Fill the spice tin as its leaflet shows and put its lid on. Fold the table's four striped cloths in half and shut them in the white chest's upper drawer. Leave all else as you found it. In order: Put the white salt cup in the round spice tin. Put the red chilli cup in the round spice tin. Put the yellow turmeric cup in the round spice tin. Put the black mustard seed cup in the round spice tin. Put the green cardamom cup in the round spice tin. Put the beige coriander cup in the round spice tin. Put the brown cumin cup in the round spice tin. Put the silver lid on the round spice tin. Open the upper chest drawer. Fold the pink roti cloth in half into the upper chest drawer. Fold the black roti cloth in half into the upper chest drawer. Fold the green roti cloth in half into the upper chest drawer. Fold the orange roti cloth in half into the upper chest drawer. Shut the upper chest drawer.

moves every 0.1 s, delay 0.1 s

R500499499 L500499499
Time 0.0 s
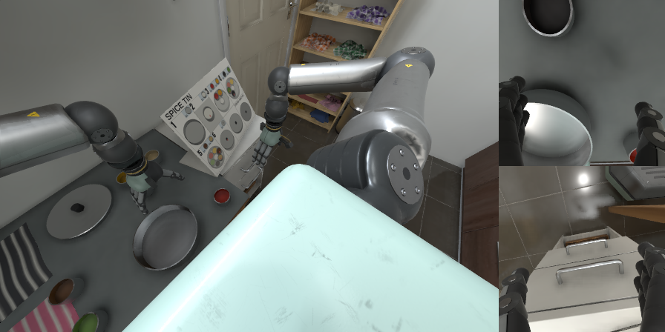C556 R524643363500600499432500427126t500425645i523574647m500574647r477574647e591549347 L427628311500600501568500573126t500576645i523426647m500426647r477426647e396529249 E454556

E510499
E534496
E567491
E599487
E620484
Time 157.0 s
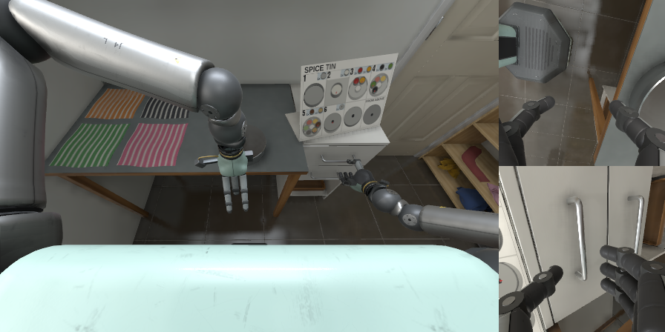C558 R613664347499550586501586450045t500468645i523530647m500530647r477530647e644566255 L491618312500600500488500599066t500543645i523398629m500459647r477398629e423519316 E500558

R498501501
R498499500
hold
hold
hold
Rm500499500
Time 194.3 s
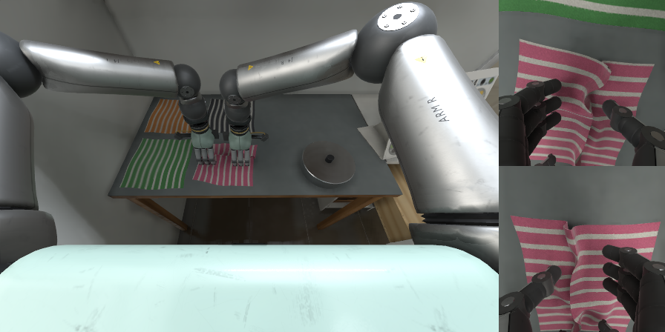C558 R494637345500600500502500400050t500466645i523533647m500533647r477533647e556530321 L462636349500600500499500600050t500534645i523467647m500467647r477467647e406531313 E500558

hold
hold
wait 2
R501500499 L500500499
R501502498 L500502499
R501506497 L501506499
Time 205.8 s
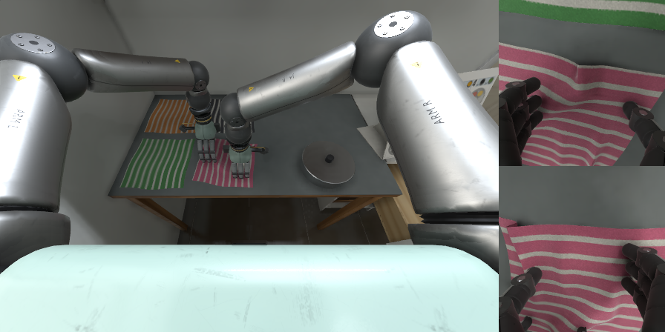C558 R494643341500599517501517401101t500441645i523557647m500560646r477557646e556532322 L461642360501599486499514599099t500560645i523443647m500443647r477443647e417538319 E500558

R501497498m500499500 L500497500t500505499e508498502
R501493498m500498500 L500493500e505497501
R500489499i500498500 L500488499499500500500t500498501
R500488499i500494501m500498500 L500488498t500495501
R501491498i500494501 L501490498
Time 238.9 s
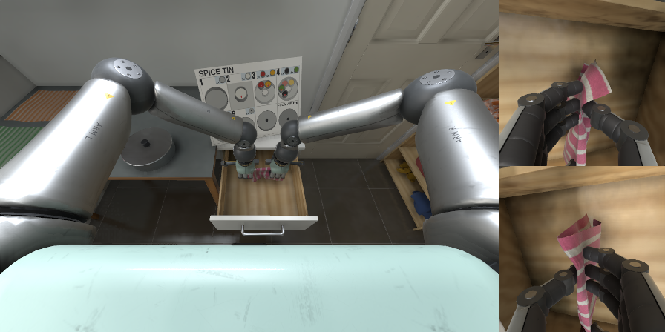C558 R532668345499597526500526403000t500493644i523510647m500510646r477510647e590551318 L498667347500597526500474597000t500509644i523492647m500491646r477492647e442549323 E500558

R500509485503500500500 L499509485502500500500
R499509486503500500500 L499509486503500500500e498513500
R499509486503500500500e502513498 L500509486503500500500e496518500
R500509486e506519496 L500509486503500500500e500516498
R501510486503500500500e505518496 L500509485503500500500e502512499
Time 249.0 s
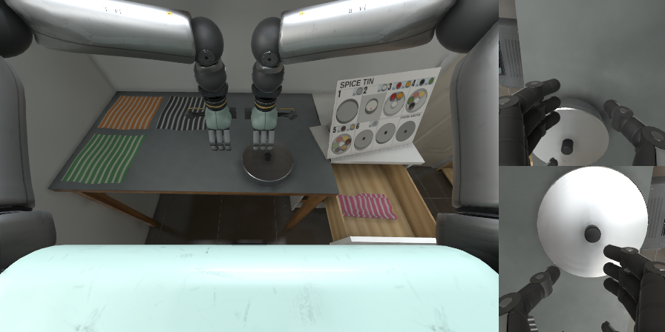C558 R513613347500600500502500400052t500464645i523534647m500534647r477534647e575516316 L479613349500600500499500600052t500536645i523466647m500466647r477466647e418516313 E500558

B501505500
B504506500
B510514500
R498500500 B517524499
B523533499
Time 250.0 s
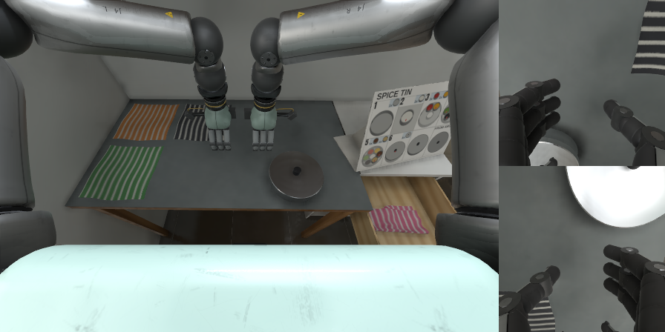C558 R512613347500600500502500400052t500464645i523534647m500534647r477534647e575516316 L478613349500600500499500600052t500536645i523466647m500466647r477466647e418516313 E500558

B536551499
B534548499
B531543499
B526536499
B520529499
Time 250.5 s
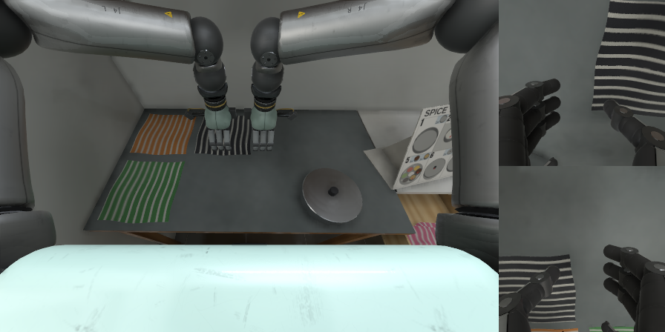C558 R513613346500600500502500400052t500464645i523534647m500534647r477534647e575516316 L479613349500600500499500600052t500536645i523466647m500466647r477466647e418516314 E500558

B514521500
B508510500
hold
hold
hold
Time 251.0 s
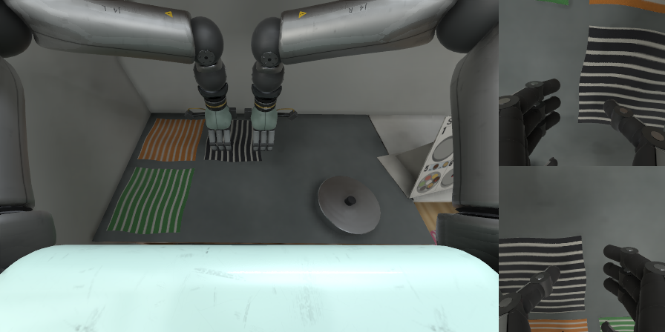C558 R513613346500600500502500400052t500464645i523534647m500534647r477534647e577516315 L479613348500600500499500600052t500536645i523466647m500466647r477466647e419516313 E500558

hold
hold
hold
hold
hold
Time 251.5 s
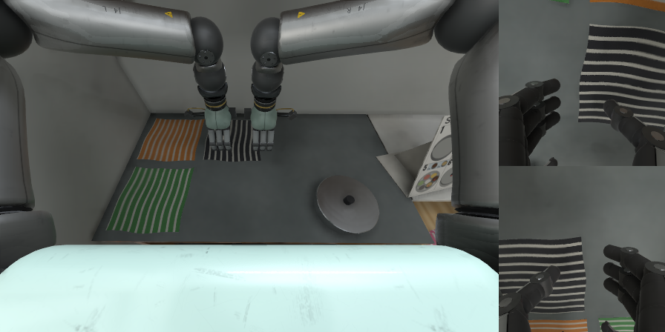C558 R512614347500600500502500400052t500464645i523534647m500534647r477534647e576516316 L479613349500600500499500600052t500536645i523466647m500466647r477466647e419516313 E500558

hold
Le499508503
Le497515505
Le497515505
R500500500 L500500500
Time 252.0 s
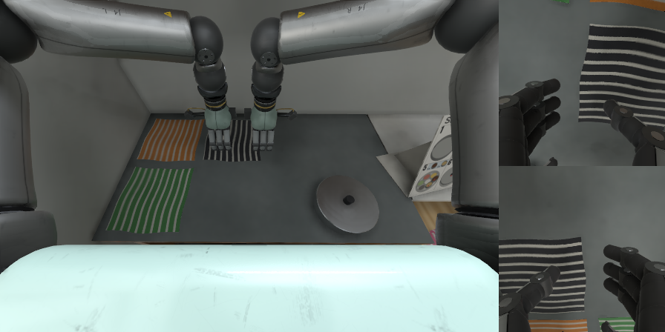C558 R512614347500600500502500400052t500464645i523534647m500534647r477534647e575516316 L479613349500600500499500600052t500536645i523466647m500466647r477466647e417521314 E500558

R500500501 L500500501
R497503505 L497502506
R494506512 L494506513
R491509520499501500500 L491510520499500500500e507504503
R489512526 L489512526499501500500
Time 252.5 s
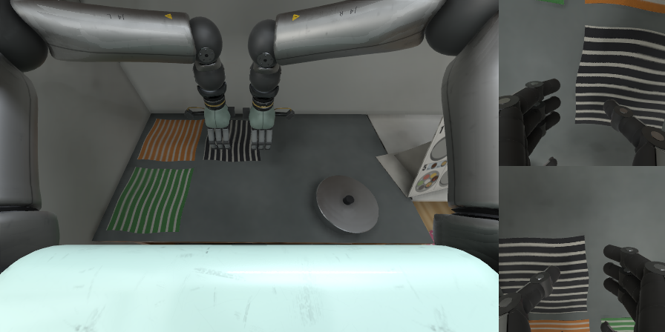C558 R510616351500600500502500400052t500464645i523534647m500534647r477534647e570518318 L477615354500600500499500600052t500536645i523466647m500466647r477466647e418522315 E500558

R488514528 L488513530
R488513529500501500500 L488514531
R488513528 L488514529500500500500
R488513527500501500500 L488513528499501500500
R489513524 L490514525
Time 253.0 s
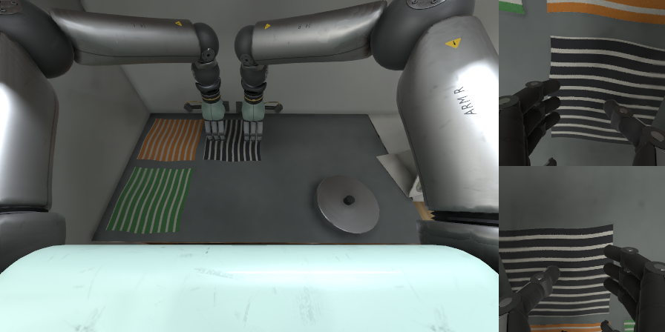C558 R504623366500600498500498400052t500464645i523534647m500534647r477534647e555526320 L470622370500600498500502600052t500536645i523466647m500466647r477466647e424528318 E500558

R491515522500500500500 L492514523
R495516516 L495516516
R497517511 L497517511
R500515506 L499515506
R501512503 L500512504
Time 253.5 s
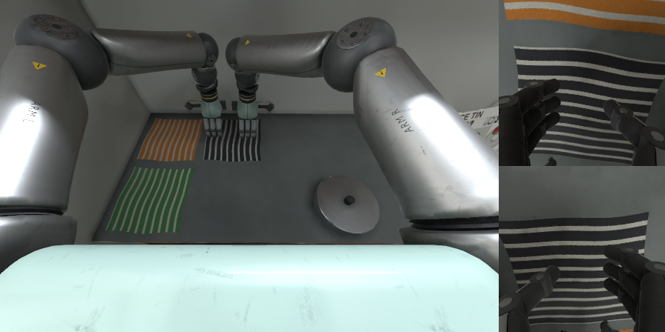C558 R500633376500600497500497400052t500464645i523534647m500534647r477534647e543536320 L466632380500600497501503600052t500536645i523466647m500466647r477466647e431535321 E500558

R501507501 L501508501
R501504500
L500500499
hold
hold
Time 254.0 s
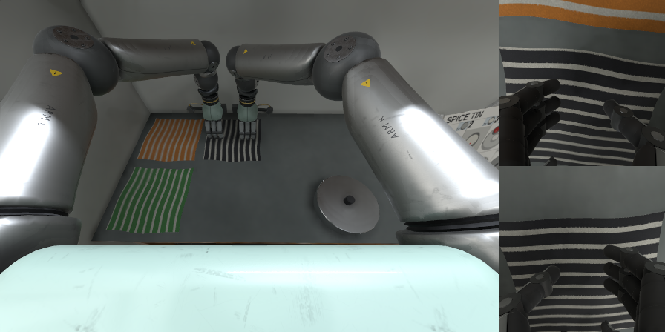C558 R500635377500600498500498400052t500464645i523534647m500534647r477534647e542538320 L466635381500600497501503600052t500536645i523466647m500466647r477466647e432536321 E500558

hold
hold
hold
R502499497 L501498498
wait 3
R501501498 L500501499
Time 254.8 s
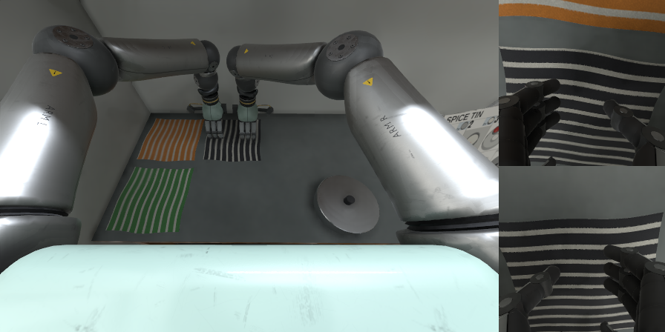C558 R500635377500600498500498400052t500464645i523534647m500534647r477534647e543537321 L466634381500600498501502600052t500536645i523466647m500466647r477466647e432536321 E500558

R501503498500501500500 L500503499
R502507499 L501507499500501500500
R502511499500501500500 L501511500500502500500
R501513499500502500500 L500512500
R500511499 L500510500500501500500
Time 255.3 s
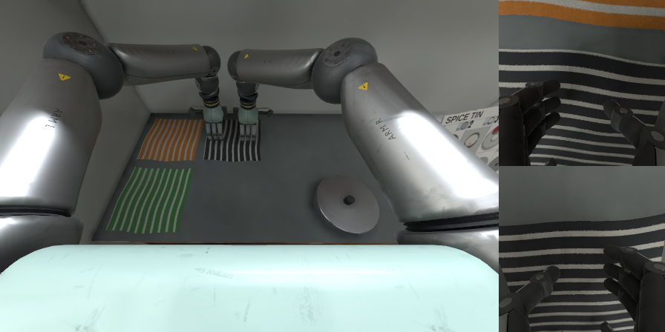C558 R500641377500600497497497400052t500464645i523534647m500534647r477534647e542541321 L466640381500600497502503600052t500536645i523466647m500466647r477466647e433539322 E500558

R500509498 L501508499
R501506498 L501506498
R501505498 L501505498
R501505498 L500505499
R501504498 L500503499
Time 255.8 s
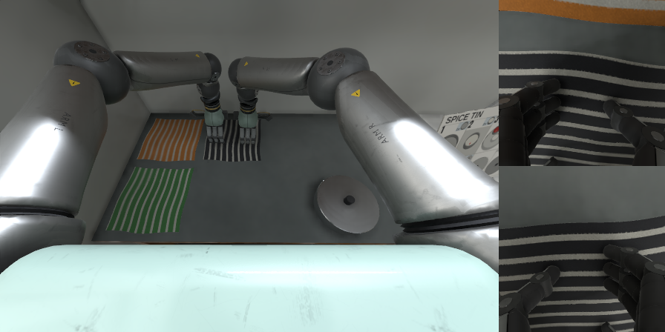C558 R500644377500600497497497400052t500464645i523534647m500534647r477534647e541544321 L466643382500600497503503600052t500535645i523466647m500466647r477466647e434542322 E500558

L500502498
hold
hold
Lt500502500
R501500499
R501501499
hold
R501502498t500499501 Lt500503501
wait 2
Rt500503500i500496500m500496500r500497500 Lt500497501i500504500m500504500r500504500
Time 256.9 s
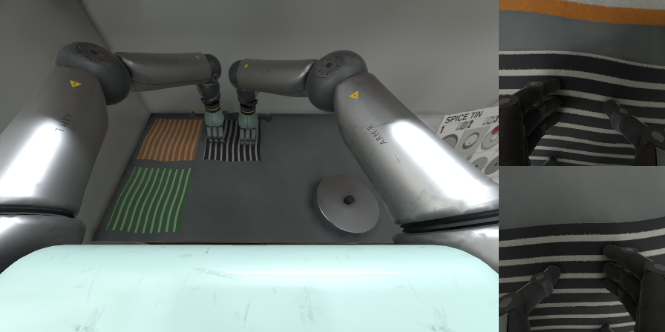C558 R500645378500600498497498400052t500465645i523534647m500534647r477534647e541544321 L466643382500600498503502600052t500535645i523466647m500466647r477466647e433542323 E500558

Rt500507500i500493500m500493500r500493500 Lt500493500i500507500m500507500r500507500
Rt500510500i500490500m500490500r500490500 Lt500490500i500510500m500510500r500511500
R501502498t500506499i500497500m500497500r500497500 Lt500495500i500505500m500506500r500506500
Rt500520495i500491498m500491498r500491498 Lt500494500i500506500m500505500r500506500
Rt500533488i500485496m500485496r500485496 Lt500494500m500503500
